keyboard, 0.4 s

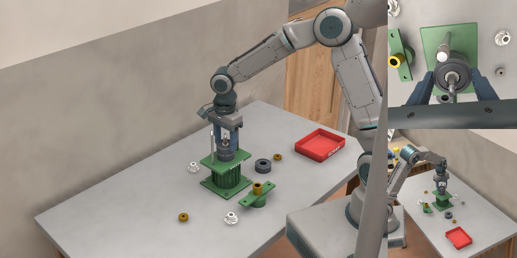R 58 776 1202, 0 100 0, -67 0 74, 57. Camera 1719, -3 51 86, 100 6 0

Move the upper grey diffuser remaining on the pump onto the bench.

> d1 r65 x10
